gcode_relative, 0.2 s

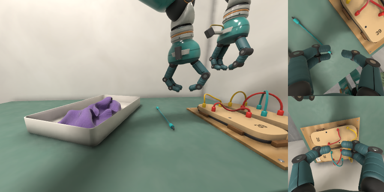R 554 -255 178, 1 0 -100, 100 6 1, 24, tips 0 -21 130, 12 20 130, -12 20 131. L 517 -111 111, 11 -18 -98, -59 -80 8, 24, tips 0 21 129, 12 -20 130, -12 -20 131. Base. Camera 194 5 159, 98 5 -20, 6 -100 0

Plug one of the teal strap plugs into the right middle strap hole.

T1 G91 G1 X-2.3 Y-6.3 Z27.1 A0.1 B-0.1 C-1.9 S24.3
T2 G91 G1 X-5.9 Y8.5 Z0.0 A2.8 B2.8 C13.7 S24.3
